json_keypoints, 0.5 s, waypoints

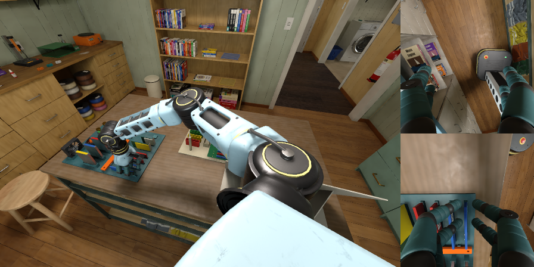R 560 -201 77, 0 0 -100, -35 94 0, 16, tips 19 -16 131, 19 16 131, -19 15 132, -19 -16 131. L 297 357 233, 1 0 -100, 0 -100 0, 112, tips 19 66 131, 19 -66 131, -19 -66 131, -19 66 131. Base. Head -55 44. Camera 96 -67 659, 41 -59 -69, -82 -57 0
{"right": {"points": [559.4, -200.7, 197.2, 565.7, -217.7, 77.2, 553.4, -184.4, 77.1], "thumb": [18.5, -16.2, 131.1], "index": [18.6, 15.5, 130.7], "middle": [-18.6, 15.4, 131.5], "ring": [-18.6, -15.6, 131.1]}, "left": {"points": [296.4, 357.2, 352.5, 297.0, 291.5, 232.5, 297.1, 423.2, 232.6], "thumb": [18.6, 66.1, 131.0], "index": [18.6, -66.1, 131.0], "middle": [-18.6, -66.1, 131.0], "ring": [-18.6, 66.1, 131.0]}, "base": [0.0, 0.0, 0.000], "head": [-0.958, 0.769]}

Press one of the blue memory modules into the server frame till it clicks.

{"right": {"points": [565.8, -198.3, 193.9, 571.5, -215.9, 74.0, 558.9, -181.9, 73.9], "thumb": [18.5, -16.1, 131.1], "index": [18.6, 15.9, 130.8], "middle": [-18.6, 15.3, 131.0], "ring": [-18.6, -15.6, 130.9]}, "left": {"points": [303.7, 359.8, 349.7, 303.6, 293.9, 229.7, 303.6, 425.6, 229.6]}, "base": [64.8, 23.5, -0.003]}
